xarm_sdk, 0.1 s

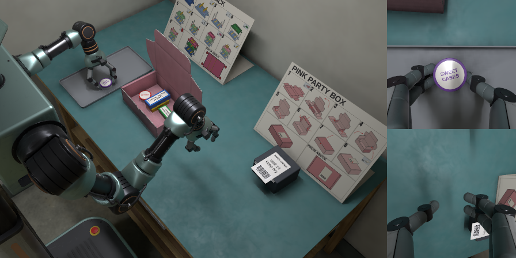R 523 -207 167, 29 5 -96, 96 -1 29, 40, tips 0 -29 145, 12 28 146, -12 28 146. L 475 374 23, 0 -34 -94, -100 4 -1, 44, tips 0 28 145, 12 -33 147, -12 -33 145. Base. Camera -4 -785 1231, 40 47 -79, 77 -64 0
right.set_servo_cartesian([523.3, -206.9, 167.1, 163.0, -2.8, 90.1])
right.set_gripper_position(268)
right.move_thumb(0.0, -29.1, 145.4)
right.move_index(11.5, 27.6, 146.4)
right.move_middle(-11.5, 27.9, 146.2)
left.set_servo_cartesian([475.3, 373.7, 23.3, -179.2, -19.7, -92.6])
left.set_gripper_position(297)
left.move_thumb(0.0, 28.4, 144.9)
left.move_index(11.5, -32.8, 146.7)
left.move_middle(-11.5, -32.5, 145.2)
base.move(0.0, 0.0, 0.0)

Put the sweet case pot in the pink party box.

right.set_servo_cartesian([523.6, -206.5, 167.0, 163.0, -2.8, 90.1])
right.set_gripper_position(273)
right.move_thumb(0.0, -29.4, 145.4)
right.move_middle(-11.5, 27.8, 146.3)
left.set_servo_cartesian([473.3, 373.9, 23.9, -180.0, -19.9, -92.2])
left.set_gripper_position(195)
left.move_thumb(0.0, 18.4, 142.8)
left.move_index(11.5, -18.6, 143.6)
left.move_middle(-11.5, -28.8, 145.2)
base.move(-0.1, 0.0, 0.0)
